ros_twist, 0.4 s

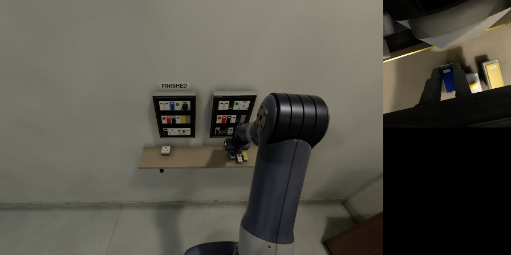R 563 -77 841, 35 0 -94, -1 -100 0, 21. Base. Camera 26 152 1459, 77 -1 -64, -2 -100 0

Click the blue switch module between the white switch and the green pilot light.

twist: {linear: {x: -0.013, y: 0.005, z: 0.070}, angular: {x: -0.02, y: -0.17, z: 0.00}}
gripper: {position: 0.013}
cmd_vel: {linear: {x: 0.000, y: 0.000}, angular: {z: 0.000}}
